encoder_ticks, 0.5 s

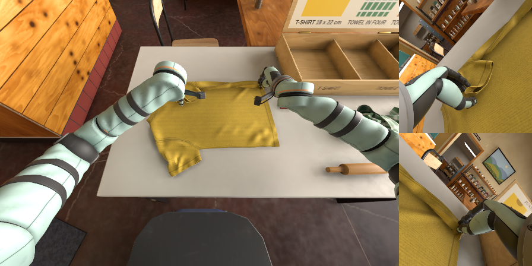R joints 51 59 -41 110 29 -68 85, 647 -235 794, 45 0 -90, 90 1 45, 0, tips 13 32 106, 18 43 106, 5 42 105. L joints 63 28 -40 104 62 -122 104, 581 65 779, 0 0 -100, -100 -9 0, 23, tips 13 -21 104, 18 -57 105, 3 -57 105. Torso joints 128. Base. Head 0 46. Camera 218 -1 1211, 46 0 -89, 0 -100 0
2630,2720,1587,3296,2378,1269,3018,0,13,32,106,18,43,106,5,42,105,2765,2364,1594,3228,2749,658,3226,23,13,-21,104,18,-57,105,3,-57,105,128,0,0,2048,2047,2570

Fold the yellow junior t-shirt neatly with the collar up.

2629,2720,1587,3296,2377,1269,3018,0,17,67,88,16,22,95,4,33,100,2765,2363,1594,3228,2749,658,3226,9,13,-28,104,18,-49,105,3,-47,105,128,0,0,2048,2048,2570
